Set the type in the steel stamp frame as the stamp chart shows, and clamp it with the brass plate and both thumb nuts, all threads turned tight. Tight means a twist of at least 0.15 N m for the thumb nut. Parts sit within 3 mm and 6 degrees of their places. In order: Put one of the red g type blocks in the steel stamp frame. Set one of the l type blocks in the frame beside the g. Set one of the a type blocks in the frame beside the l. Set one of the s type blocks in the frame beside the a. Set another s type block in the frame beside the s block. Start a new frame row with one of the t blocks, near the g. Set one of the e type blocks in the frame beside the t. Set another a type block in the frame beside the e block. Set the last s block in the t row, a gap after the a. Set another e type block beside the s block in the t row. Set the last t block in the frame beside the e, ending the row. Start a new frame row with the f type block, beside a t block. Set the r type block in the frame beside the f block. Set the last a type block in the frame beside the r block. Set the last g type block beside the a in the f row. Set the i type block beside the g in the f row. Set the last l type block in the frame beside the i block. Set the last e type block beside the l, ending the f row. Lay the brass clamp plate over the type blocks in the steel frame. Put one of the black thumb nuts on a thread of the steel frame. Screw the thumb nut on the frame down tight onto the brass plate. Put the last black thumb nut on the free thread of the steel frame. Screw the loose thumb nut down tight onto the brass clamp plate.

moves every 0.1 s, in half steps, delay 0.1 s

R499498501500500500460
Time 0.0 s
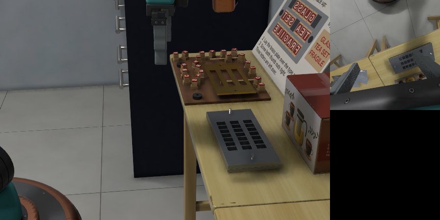C527 R497582477500600500506500600110

R499500510500500500460
R499504521500498500460
R500512550500498500460
R501520581500496500465
R503526613500494500500
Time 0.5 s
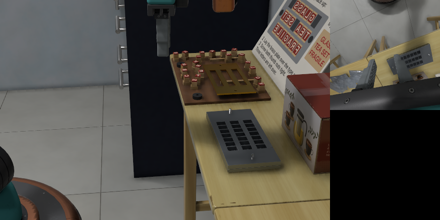C527 R498583481500600500505500600027

R502532637500492500500
R504536650501492499500
R504538656501492499500
R504540658501492499500
R504540658501492499500
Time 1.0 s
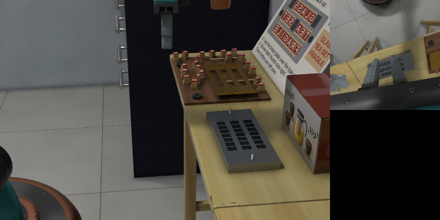C527 R499591509500600499500501600023

R503540660503492500500
R503540660503492500500
R504540658503490500500
R504540658501490499500
R504540658500492500500
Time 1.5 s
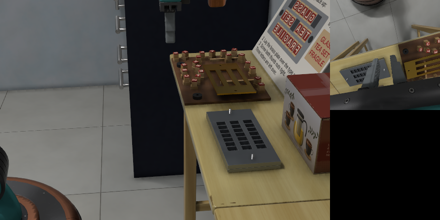C527 R500599540500600499494501600023

R504540658501492501500
R504540658503492500500
R504540658503492500500
R504540658503492500500
R504540658503492500500
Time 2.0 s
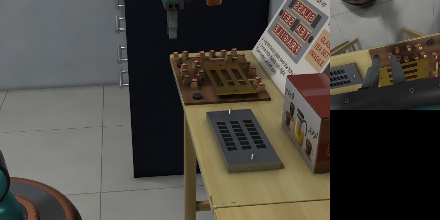C527 R501607572500600499488501599023

R506544657503492500500
R504544656501492499500
R504546656501492499500
R504548656501492501500
R505552643501492501500
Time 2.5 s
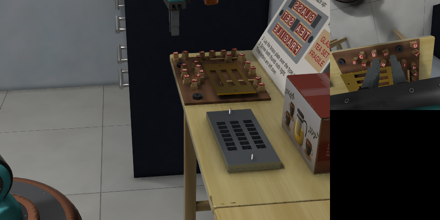C527 R503617603500600499483501598023

R505560620501492501500
R504558586
R501554551
R499536524
R497520509
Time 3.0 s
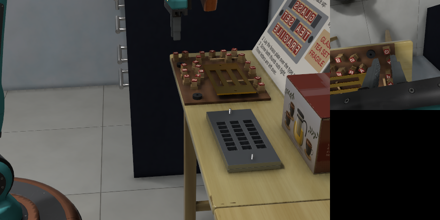C527 R504628623500600499479501598023

R499506501501500499500
R499500499
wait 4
R497496497
R497494497
hold
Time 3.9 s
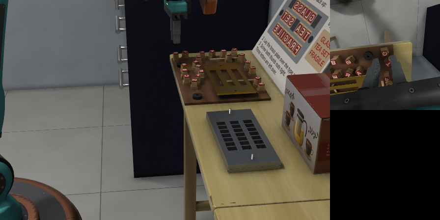C527 R504630624500600500479500598023

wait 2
R499498499
R497506497
R497516497
R499528499
R499536499
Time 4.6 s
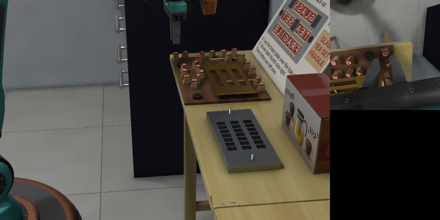C527 R503631624500600500479500598023

R500542500
R499544499
R499540499
R499532499
R499518499
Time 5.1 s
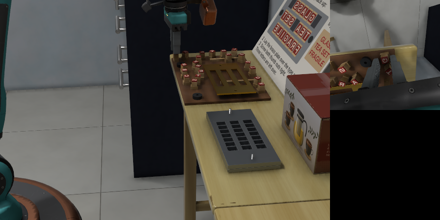C527 R503639624500600500479500598023

hold
hold
R499498499500500500477
hold
hold
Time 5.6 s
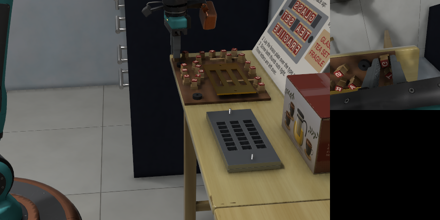C527 R504642624500600500479500598015

hold
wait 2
R499484499
R498468496
R498444493501502499500
R504430484501506499500
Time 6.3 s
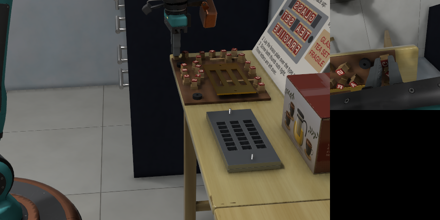C527 R504640624500600500479500598014

R512430459500516500500
R524440429500528500500
R535456393500540500500
R546470367500548500500
R550478352500552500500
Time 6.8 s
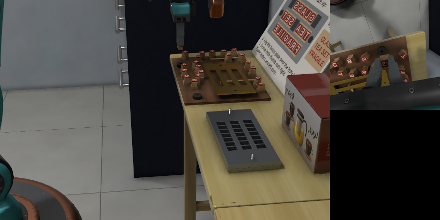C527 R508628612500600500495500600014

R550482346499556499500
R551484344497556500500
R551486344497556500500
R552490343497556500500
R552490343499558499500
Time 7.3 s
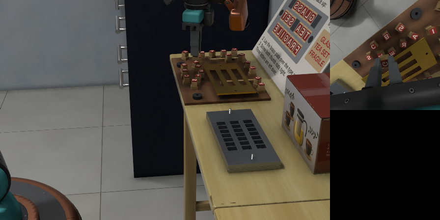C527 R518625582499600501533500594014

R552490343499558499500
R552492343499558499500
R552494343499556499500
R552496343497556500500
R552498343497556500500
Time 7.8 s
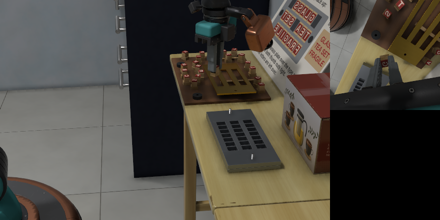C527 R529624550500600501567499574014

R552500343497558500500
R552502343499558499500
R554504344499558499500
R554506344499556499500
R551510350497554500500
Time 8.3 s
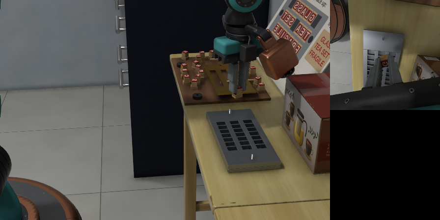C527 R540624519500600501591500542014

R545520369497548500500
R535532393497538500500
R522538430499526499500
R512538461
R504526484500506500500
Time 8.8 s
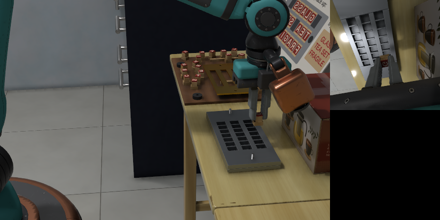C527 R548630497500600500599500514014

R501514496
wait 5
R499498501
hold
R497498503
hold
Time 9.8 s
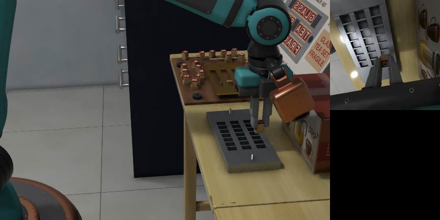C527 R548633496500600500599500513014

hold
hold
R500510500491500492500
R501524499485500486500
R500530500481502482500
R499528501481502482500
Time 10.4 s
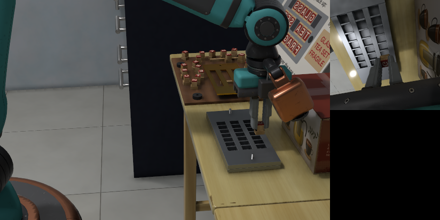C527 R548634496503600497599498513014

R499520501
R497514500
R496508502497500497500
R494504503
R496502502503500503500
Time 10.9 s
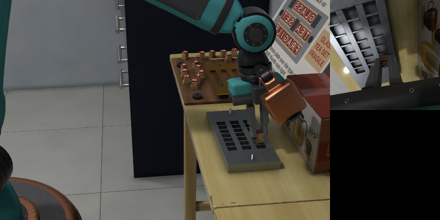C527 R548639496510599489599491512014

R497504500509498508500
R501510499516498515500
R501514499522498521500
R501512499517500517500
hold
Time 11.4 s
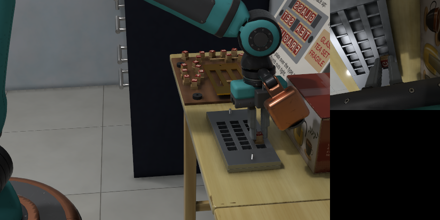C527 R548641496504600495599497513014

hold
hold
hold
R497500500501500501510
R497500500501500501507
hold
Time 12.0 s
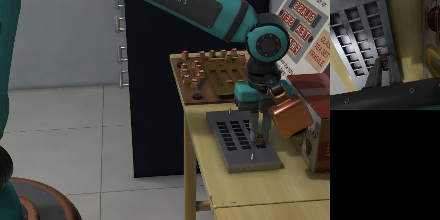C527 R549642496500600500599500513022

hold
R500490500
R500478500
R500458506
R500440517
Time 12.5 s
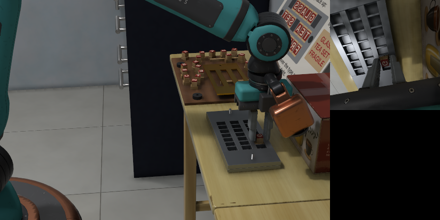C527 R549640496499600500599501513021

R503434544
R505442582499498499500
R509454616
R512466641500496500500
R514474651500496500503
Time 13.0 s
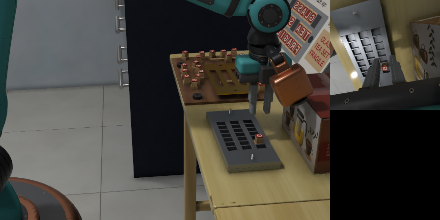C527 R550629509500600500599500513021

R514480657
R514482659501496499500
R513486661
R514488659503496500500
R514492659
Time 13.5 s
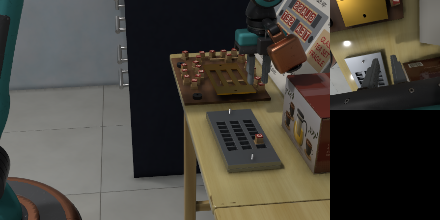C527 R553626541500600499599500516024

R514496659501496501500
R514498659
R514502659501496499500
R514504657501496499500
R512512644
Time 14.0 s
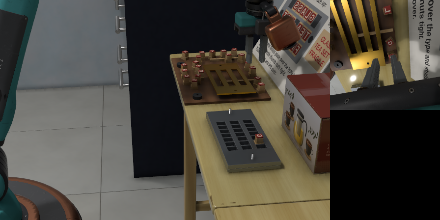C527 R556626573500600499598500518024

R510524620
R506536583503498500500
R504540548
R501534523
hold
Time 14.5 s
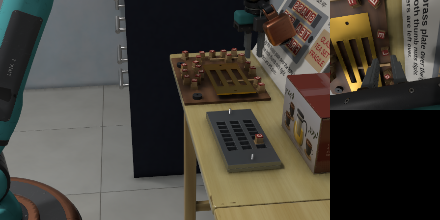C527 R558632593500600500598500520024

hold
hold
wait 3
R498496496
hold
hold
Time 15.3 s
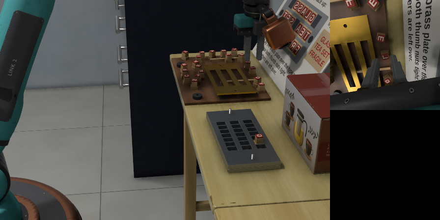C527 R558634594500600500598500520024

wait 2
R499506499
R499516499
R499528499
R499536499500502500500
R499536499
